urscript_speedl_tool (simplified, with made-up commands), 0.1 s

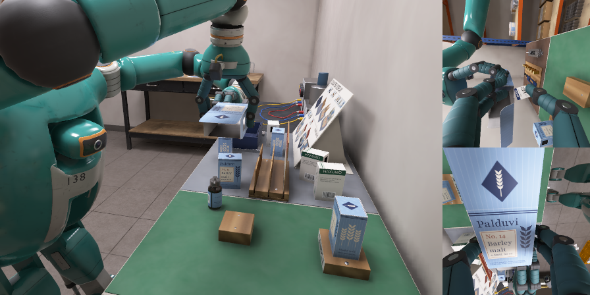R 8 148 581, -1 98 20, -98 -5 20, 64, tips 0 -55 147, 12 26 150, -12 26 150. L 2 173 636, -23 19 -95, 5 98 18, 29, tips 0 24 145, 12 -23 147, -12 -21 146. Base. Camera 411, 0 35 94, 100 -1 0

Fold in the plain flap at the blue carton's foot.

right: speedl(in_tool([0.000, 0.000, 0.000, 0.00, 0.00, 0.00]), a=5)
right: rq_move(156)
right: set_thumb([0.000, 0.000, 0.000])
right: set_index([0.000, 0.000, 0.000])
right: set_middle([0.000, 0.000, 0.000])
left: speedl(in_tool([-0.009, 0.008, -0.067, 0.00, 0.00, 0.00]), a=5)
left: rq_move(194)
left: set_thumb([0.000, 0.000, 0.000])
left: set_index([0.000, 0.000, 0.000])
left: set_middle([0.000, -0.013, 0.002])
set_base([0.000, 0.000, 0.00])
